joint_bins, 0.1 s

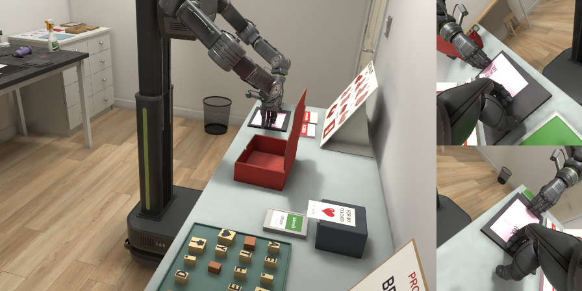R joints 63 37 -106 94 -100 37 146, 408 -85 824, 0 -17 -99, 0 99 -17, 36, tips 13 13 104, 17 60 104, 3 63 104, -11 66 102, -23 68 91. L joints 34 43 -66 95 71 -57 -50, 407 141 824, 0 17 -99, 0 99 17, 28, tips 13 -21 104, 17 -61 104, 4 -62 105, -10 -66 102, -23 -68 92. Torso joints 834. Base. Camera 582 -1545 1430, -22 87 -44, 96 26 5

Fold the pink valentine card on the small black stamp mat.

128 126 128 127 127 128 130 128 128 128 128 129 129 128 128 128 128 128 128 128 128 128 128 128 126 128 128 127 128 130 128 128 128 128 128 128 128 128 128 128 128 128 128 128 128 128 128 128 128 128
